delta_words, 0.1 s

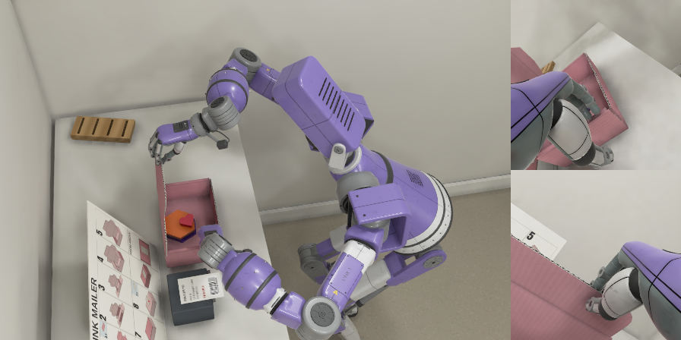R -245 1279 1122, -44 90 -9, -88 -44 -17, 0, tips 15 40 124, 22 51 126, 3 52 125, -13 53 122. L -99 1472 954, -6 100 8, 18 8 -98, 52, tips 15 -13 124, 21 -80 125, 4 -80 125, -13 -81 122. Base. Camera 1559, 1 76 65, 100 -1 0

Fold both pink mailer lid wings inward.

R right 10 down 9 away 2 tipnear 1 tipleft 9t505534482i497480490m501491495r501494497 L down 5 near 1 tipnear 1 open 1t500500500m500498501r500500500
